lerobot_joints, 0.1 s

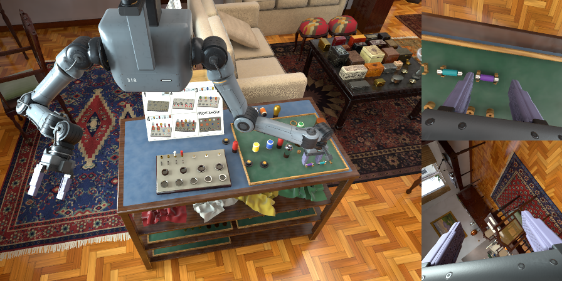R joints 12 52 -24 135 -12 -79 -1, 525 -291 1205, 85 -22 -47, -37 38 -85, 94. L joints 6 21 70 69 46 -91 71, 138 732 881, 0 0 -100, 15 -99 0, 58. Torso joints 576. Base. Camera 1020 235 2030, -66 0 -75, 0 100 0
{"right_j1.pos": 12.0, "right_j2.pos": 51.9, "right_j3.pos": -23.6, "right_j4.pos": 134.7, "right_j5.pos": -12.1, "right_j6.pos": -79.0, "right_j7.pos": -1.3, "right_grip.pos": 100, "left_j1.pos": 6.5, "left_j2.pos": 20.8, "left_j3.pos": 70.3, "left_j4.pos": 69.0, "left_j5.pos": 46.1, "left_j6.pos": -91.2, "left_j7.pos": 70.9, "left_grip.pos": 61, "t1.pos": 576.4, "forward.pos": 0.0, "left.pos": 0.0, "turn_left.pos": 0.0}

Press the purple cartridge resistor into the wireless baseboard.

{"right_j1.pos": 12.0, "right_j2.pos": 51.9, "right_j3.pos": -23.7, "right_j4.pos": 134.7, "right_j5.pos": -12.1, "right_j6.pos": -79.0, "right_j7.pos": -1.3, "right_grip.pos": 100, "left_j1.pos": 7.8, "left_j2.pos": 21.5, "left_j3.pos": 72.3, "left_j4.pos": 66.1, "left_j5.pos": 45.2, "left_j6.pos": -88.2, "left_j7.pos": 71.1, "left_grip.pos": 61, "t1.pos": 576.4, "forward.pos": 0.0, "left.pos": 0.0, "turn_left.pos": 0.0}
